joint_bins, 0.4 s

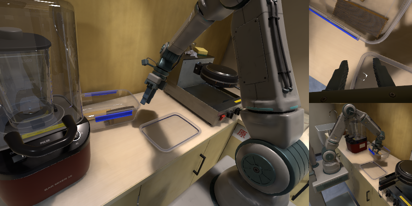R joints 8 28 -8 109 33 54 -60, 529 -32 136, 2 39 -92, 39 -85 -35, 44. Torso joints 501. Camera 60 392 504, 60 -62 -51, -64 -75 16

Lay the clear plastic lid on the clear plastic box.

165 119 115 160 155 134 118 95 128
